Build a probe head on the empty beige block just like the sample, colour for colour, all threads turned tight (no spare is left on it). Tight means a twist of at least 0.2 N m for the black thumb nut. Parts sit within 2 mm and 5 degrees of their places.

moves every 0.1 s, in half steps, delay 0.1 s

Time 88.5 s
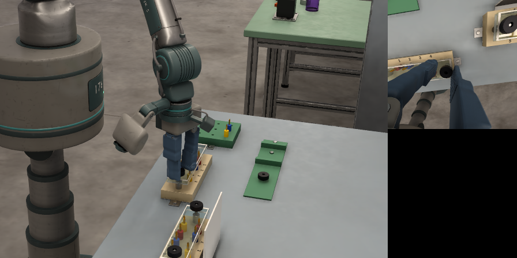C525 R491676559500600500438500421033e454538606

R502494496500424500500
R508496498498400501500
R513496501498390501500
R515496504500388500500
R512496507500388500500
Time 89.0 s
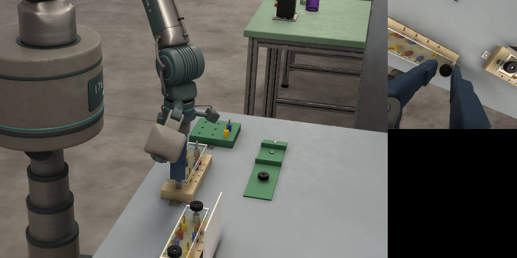C525 R493676558500600500505500400033e454538606

R510498509498388499500
R510498512498388499500
R507496513500390500500
R504496515500390500500
R501496515500388500500
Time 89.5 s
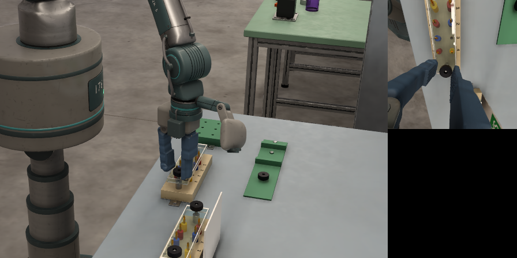C525 R496676560500600500589500454033e456539607

R499498517500388500500
R495498516500388500500
R494498515500388500500
R491496514499388502500
R487498513499388502500
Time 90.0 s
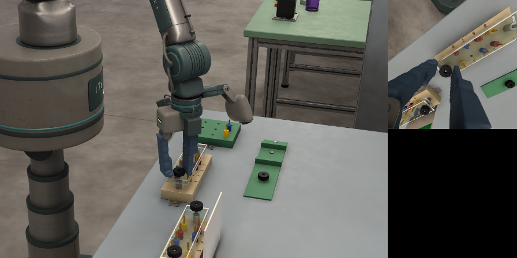C525 R496676563501600500584500554033e456537609

R485498510500388500500
R483496507500390500500
R484496504498390501500
R486496500498388502500
R484498499500388502500
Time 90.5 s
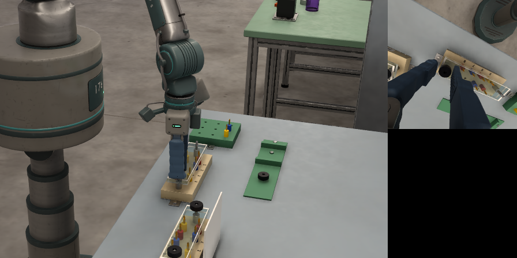C525 R492676565501600500497501600033e455535609

R484498496500388502500
R486498493499388502500
R490496490499388502500
R493498488498388501500
R494498489498388501500
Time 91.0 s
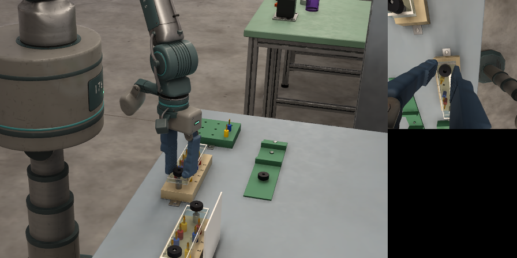C525 R489676563500600500412500548033e453535608

R497498488498394501500
R501500492498418500500
R504502496498446500490
R504502501500474500500
R499500502500492500500
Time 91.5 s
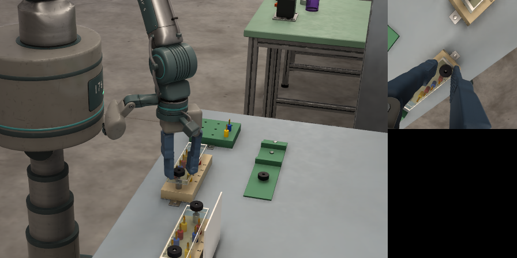C525 R489677561501600500406501467033e453537607

R499498502
R499498502498500499496
hold
R497498503500508500500
R498498506500534500500
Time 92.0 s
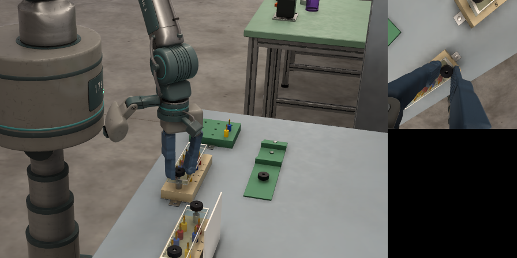C525 R490677561501600500407500463025e453537607

R497498508500562500500
R497498512501590498500
R500498514502608498500
R503498514502616498500
R504498514501616498500
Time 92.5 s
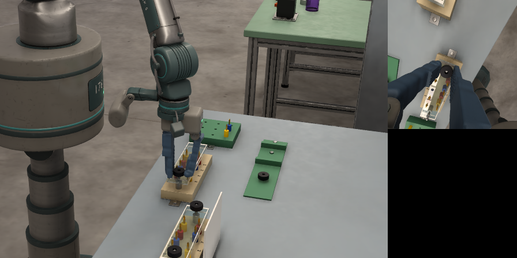C525 R490677562500600499403500526025e454536608

R506498511503616496500
R508498509503618497500
R509498507501618498500
R511498505501618498500
R510498502501616496500
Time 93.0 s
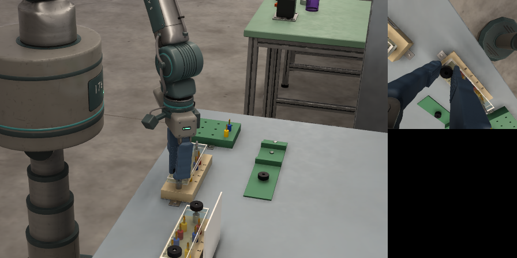C525 R492677564499600500479500598025e455536609

R510498500500616496500
R509498496500618498500
R508498494501618497500
R505498494500618497500
R502498491500618497500
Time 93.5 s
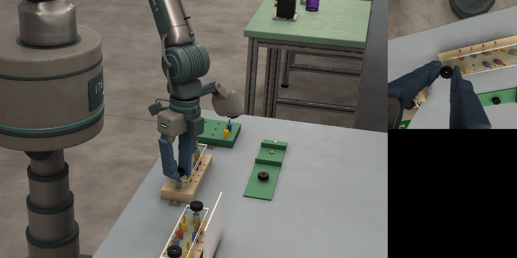C525 R495677564500600500577500564025e456538608

R500498491499616497500
R497498489499616498500
R494498490500618500500
R490498492500618500500
R488498492500616500500
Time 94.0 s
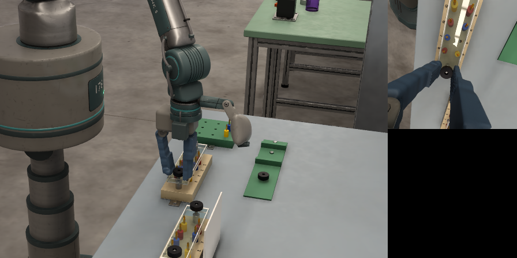C525 R496677560500600500592500462025e456539607

R487498495500616500500
R484498497500618500500
R484498500500618500500
R482498503500616500500
R484498505500612500500
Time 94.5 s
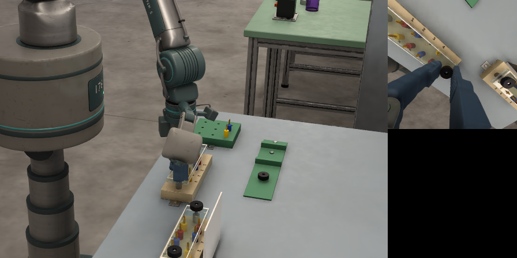C525 R493677558501600500508500400025e454539606

R485498508502596502500
R488498509503572501500
R492498507501538502500
R494498505500512500500
hold
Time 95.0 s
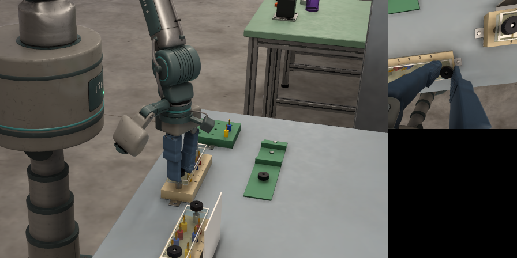C525 R491677559501600499437500422025e454538606

hold
R498496501500500500500
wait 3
R498496501500498500510
R498496501500500500508
hold
